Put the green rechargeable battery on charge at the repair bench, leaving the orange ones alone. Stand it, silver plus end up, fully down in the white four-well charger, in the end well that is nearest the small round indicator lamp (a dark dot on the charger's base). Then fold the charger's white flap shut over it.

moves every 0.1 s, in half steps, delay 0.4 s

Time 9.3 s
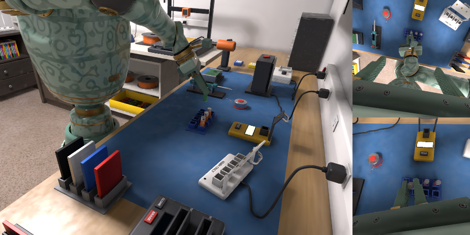C529 R528578434557582491485500401012e466502378 L517503435500600499455499411110e517467504

R499494393500524500500e461494458
R499494393500524500500e460496461
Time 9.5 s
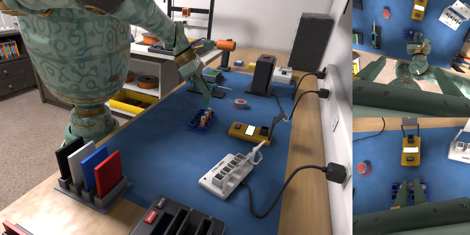C529 R528577422556582486476500403012e462501372 L517503434500600500455499411110e517467504

R499494393500522500500e463496467
R497494393500522500500
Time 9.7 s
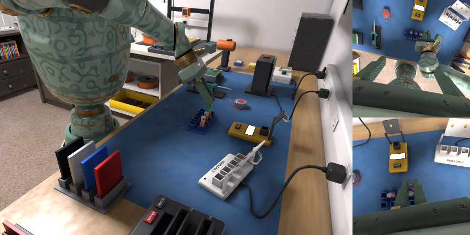C529 R528577413555582483470500405012e458500366 L517503434500600499455499411110e517467504

R497496393500524500500
R499498393500524500500
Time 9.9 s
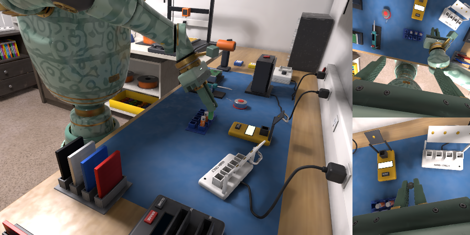C529 R528576398552582477459500409012e453500362 L517503434500600499455499411110e517467504

R499502397497520499500
R498514415497514499500
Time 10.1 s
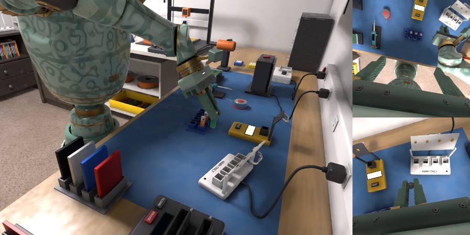C529 R529576386550582473451500413012e449499358 L517503434500600499455499411110e517467504

R499526435500510500500
R499532450e496520495
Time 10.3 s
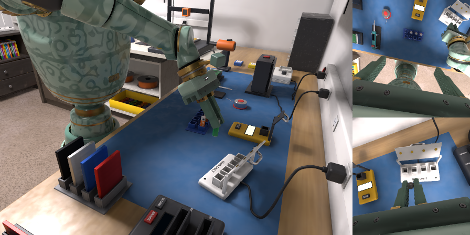C529 R529576374547582468444501417012e445500355 L517503434500600499455499411110e517467504

R499530465e499514498
R500516485
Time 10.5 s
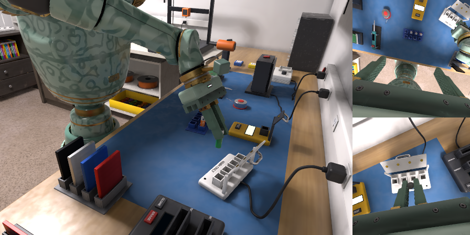C529 R529576365545582465438500421012e443501353 L517503434500600500455499411110e517467504

R498504496
hold
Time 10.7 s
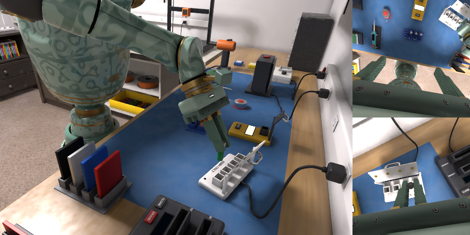C529 R529578356543582463435500424012e442503352 L517503434500600500455499411110e517467504

hold
R504502514
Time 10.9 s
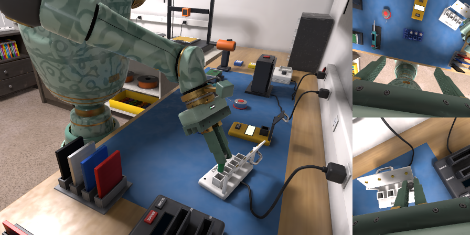C529 R529582351543582462434500425012e441505352 L517503434500600500455499411110e517467504

R506504523
R504502518
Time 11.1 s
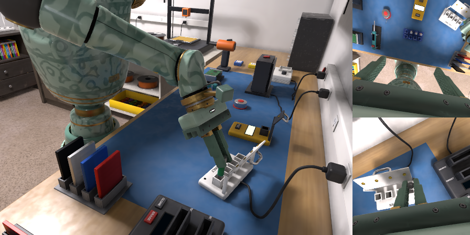C529 R529584349543582462434500425012e441505352 L517503434500600500455499411110e517467504

R501500506
hold
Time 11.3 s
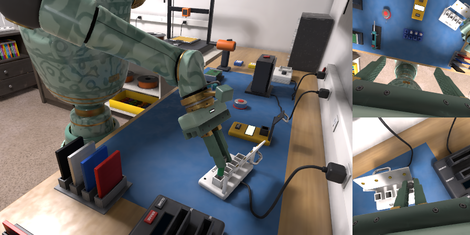C529 R529584350543582462434500425012e441506352 L517503434500600500455500411110e517467504

hold
R498504501
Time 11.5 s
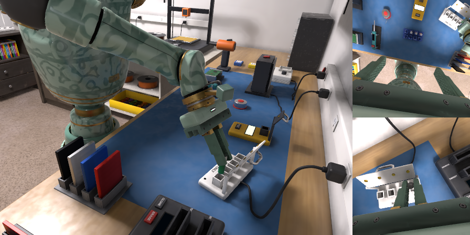C529 R530584353543582462434500425012e443506352 L517503434500600500455500411110e517467504

R498510501
R498512501
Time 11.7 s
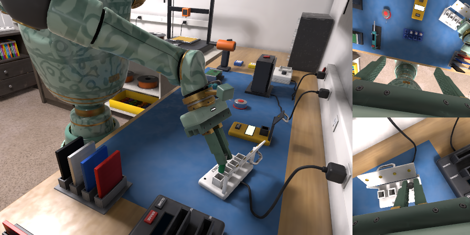C529 R530584353543582462434500425012e443506353 L517503434500600500455500411110e517467504

R498512501
R500514500
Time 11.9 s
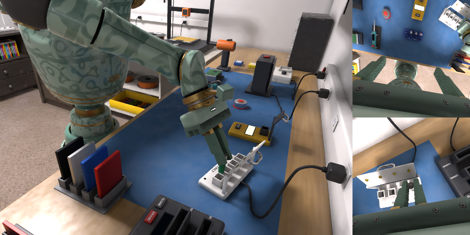C529 R530584353543582462434500425012e443506353 L517503434500600500455500411110e517467504

R500516500
R500520500
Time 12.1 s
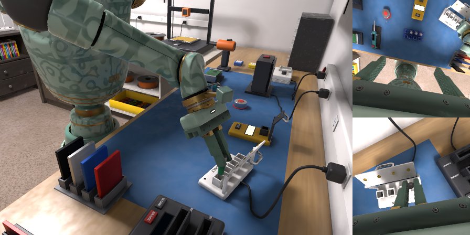C529 R530586353543582462434500425012e443507353 L517503434500600500455499411110e517467504

R498524501
R498522501
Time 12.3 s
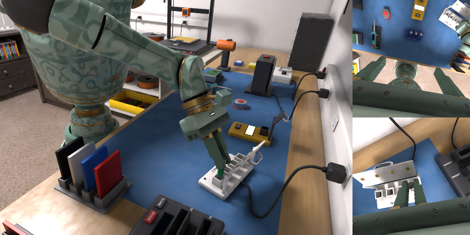C529 R530588353543582462434500425012e443508353 L517503434500600500455499411110e517467504

R500518500
R500508500
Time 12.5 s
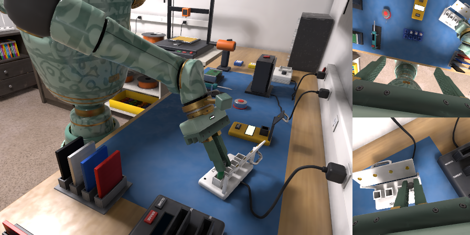C529 R530590353543582462434500425012e444509353 L517503434500600500455499411110e517467504

hold
hold
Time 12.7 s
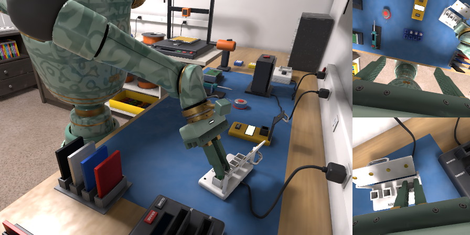C529 R530593353543582462434500425012e444511354 L517503434500600500455499411110e517467504

R498504501500500500517
hold
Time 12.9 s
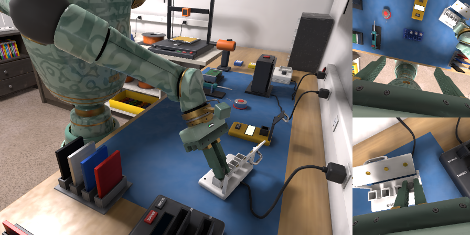C529 R530594353543582462434500425012e445512354 L517503434500600500455499411110e517467504

hold
hold
R498494501
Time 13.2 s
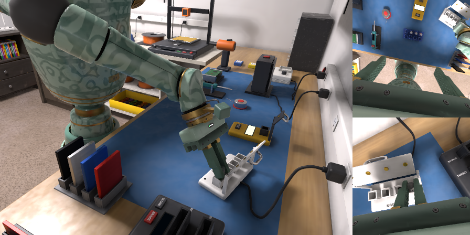C529 R530594353543582462434500425012e445512354 L517503434500600500455499411110e517467504

R498476501
R500454500e496468495
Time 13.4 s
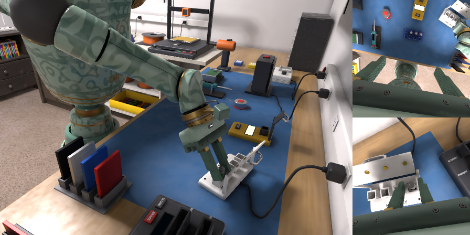C529 R530595353543582462434500425029e445513354 L517503434500600500455499411110e517467504

R507440492502500504500
R518436481505500506500
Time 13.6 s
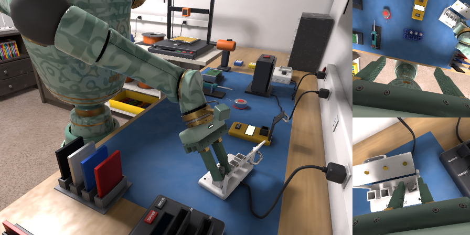C529 R530595353543582462434500425029e445513354 L517503434500600500455500411110e517467504

R531438468508500507500
R538446463508500507500
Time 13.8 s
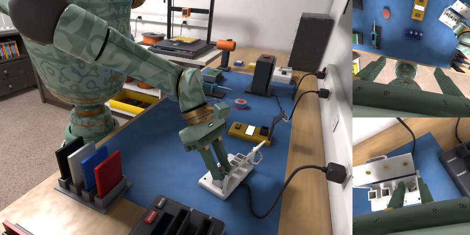C529 R530594353543582462434500425029e444511354 L517503434500600500455499411110e517467504

R533474467504500505500
R527506477502500504500
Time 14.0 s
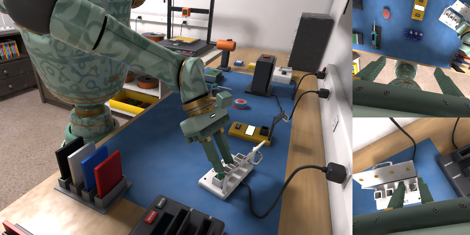C529 R530586352542582463434500425029e444507353 L517503434500600500455499411110e517467504

R518524483
R511528491
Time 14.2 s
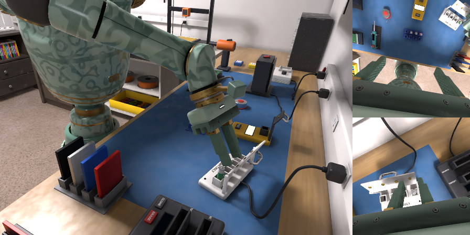C529 R534580348540585465434500425029e445504354 L517503434500600500455499411110e517467504

R503518497
hold
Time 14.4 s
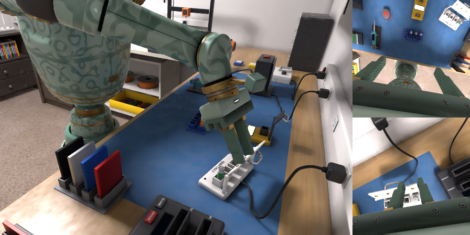C529 R538576345538586467434501425029e447504356 L517503434500600500455500411110e517467504

hold
hold
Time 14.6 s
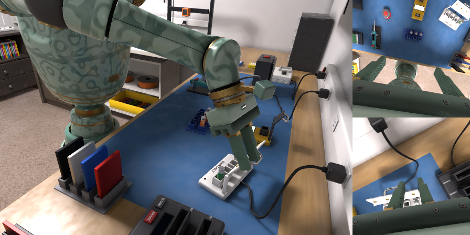C529 R540579343537587468434500425029e450507358 L517503434500600500455500411110e517467504

R495502504
R492502510
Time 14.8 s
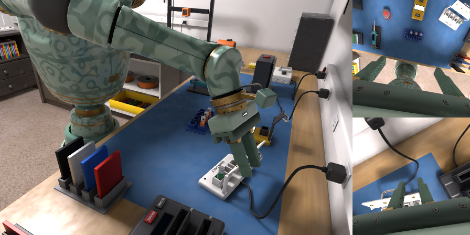C529 R541582342537587467434500425029e451509359 L517503434500600500455500411110e517467504

R485494516
R479486521
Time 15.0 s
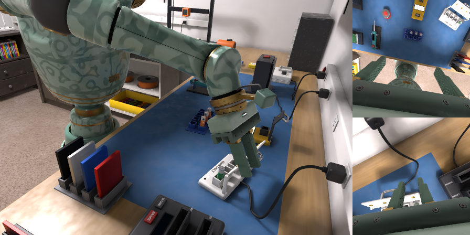C529 R541582342537587467434500425029e450509359 L517503434500600500455499411110e517467504

R473490523
R471494524e483480486
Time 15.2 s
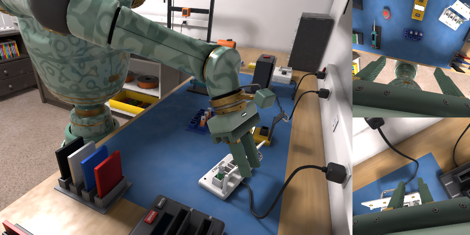C529 R540582343537587467434500425029e450509358 L517503434500600500455499411110e517467504

R472500526e482480489
R472506526
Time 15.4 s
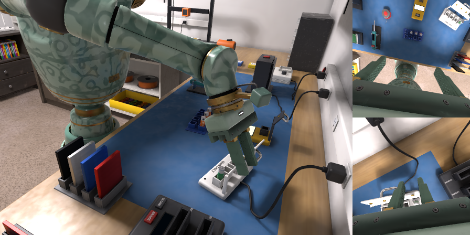C529 R539581344538587467434500425029e449508357 L517503434500600500455499411110e517467504

R476514520
R481520515
